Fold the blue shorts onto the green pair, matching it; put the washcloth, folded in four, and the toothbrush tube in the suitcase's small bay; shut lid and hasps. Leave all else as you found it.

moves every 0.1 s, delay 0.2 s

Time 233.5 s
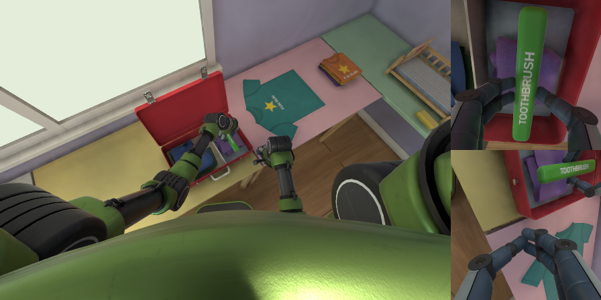C569 R546719327480585549468447579000t500494644i512503646m488503646e557652229 L506730356500600500586500550024t500521645i512479646m488479646e459649271 E494569

L499501499
L499503499
L499505499
L499506499
L499509499
L499511499
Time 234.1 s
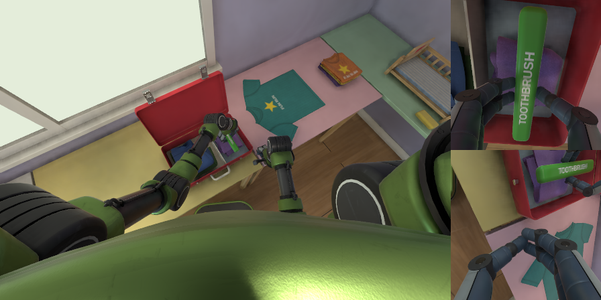C569 R546719327480585549468447579000t500494644i512503646m488503646e557652229 L506731355500600500586500550024t500521645i512479646m488479646e459649271 E494569

L499512499
L499512499
L499511499
L500509499
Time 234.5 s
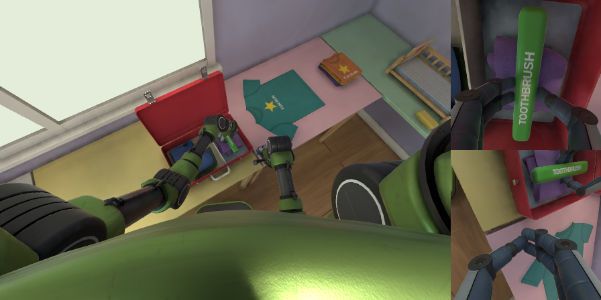C569 R546719327480585549468447579000t500494644i512503646m488503646e557652229 L506735355500600500586500550024t500521645i512479646m488479646e459648272 E494569

L500507499
L500504499
L499502499
hold
